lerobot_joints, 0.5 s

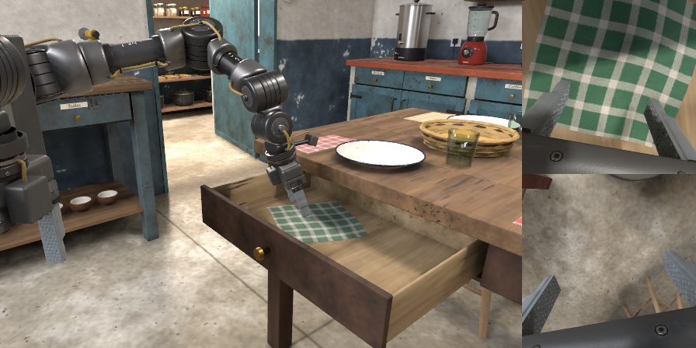R joints 139 29 -124 139 -54 22 -165, 368 -212 842, 0 0 -100, 0 100 0, 110. L joints 105 37 -125 90 -59 -7 -16, 631 361 686, 31 13 -94, 37 -93 -1, 80. Torso joints 503. Camera 656 -510 1084, -12 93 -35, 99 13 0
{"right_j1.pos": 139.3, "right_j2.pos": 29.0, "right_j3.pos": -124.4, "right_j4.pos": 139.4, "right_j5.pos": -53.8, "right_j6.pos": 22.5, "right_j7.pos": -165.5, "right_grip.pos": 100, "left_j1.pos": 104.6, "left_j2.pos": 36.6, "left_j3.pos": -124.7, "left_j4.pos": 90.1, "left_j5.pos": -59.1, "left_j6.pos": -7.3, "left_j7.pos": -15.8, "left_grip.pos": 72, "t1.pos": 502.8}

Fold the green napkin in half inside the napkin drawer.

{"right_j1.pos": 139.1, "right_j2.pos": 28.9, "right_j3.pos": -124.5, "right_j4.pos": 139.4, "right_j5.pos": -53.8, "right_j6.pos": 22.3, "right_j7.pos": -165.5, "right_grip.pos": 100, "left_j1.pos": 98.3, "left_j2.pos": 36.9, "left_j3.pos": -121.6, "left_j4.pos": 84.9, "left_j5.pos": -57.2, "left_j6.pos": -7.7, "left_j7.pos": -22.4, "left_grip.pos": 72, "t1.pos": 503.9}
